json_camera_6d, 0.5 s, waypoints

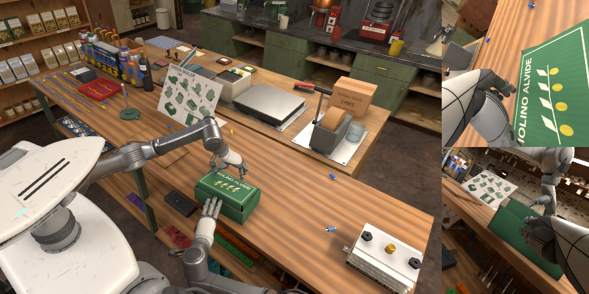R -58 311 1048, 6 29 96, 24 -93 26, 37, tips 30 105 101, 29 152 109, 5 163 113, -19 157 105. L 32 120 1149, -22 63 75, -97 -9 -21, 104, tips 9 10 132, 25 -112 135, 7 -112 135, -12 -113 132. Base. Camera 935, 0 -76 -65
{"right": {"position": [-0.058, 0.311, 1.048], "rotation": [-0.970, -0.210, 0.124, 0.237, -0.935, 0.265], "gripper": 0.037, "thumb": [0.030, 0.105, 0.101], "index": [0.029, 0.152, 0.109], "middle": [0.005, 0.163, 0.113], "ring": [-0.019, 0.157, 0.105]}, "left": {"position": [0.032, 0.120, 1.149], "rotation": [0.066, 0.774, -0.630, -0.974, -0.087, -0.208], "gripper": 0.104, "thumb": [0.009, 0.010, 0.132], "index": [0.025, -0.112, 0.135], "middle": [0.007, -0.112, 0.135], "ring": [-0.012, -0.113, 0.132]}, "base": [0.000, 0.000, 0.000]}

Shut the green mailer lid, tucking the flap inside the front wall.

{"right": {"position": [-0.069, 0.319, 1.025], "rotation": [-0.970, -0.211, 0.123, 0.237, -0.933, 0.269], "gripper": 0.038, "thumb": [0.031, 0.104, 0.102], "index": [0.028, 0.154, 0.104], "middle": [0.005, 0.166, 0.110], "ring": [-0.019, 0.157, 0.105]}, "left": {"position": [0.030, 0.129, 1.155], "rotation": [0.184, 0.758, -0.626, -0.982, 0.107, -0.158], "gripper": 0.101, "thumb": [0.010, 0.005, 0.134], "index": [0.025, -0.113, 0.135], "middle": [0.007, -0.113, 0.135], "ring": [-0.011, -0.112, 0.132]}, "base": [0.000, 0.000, 0.000]}
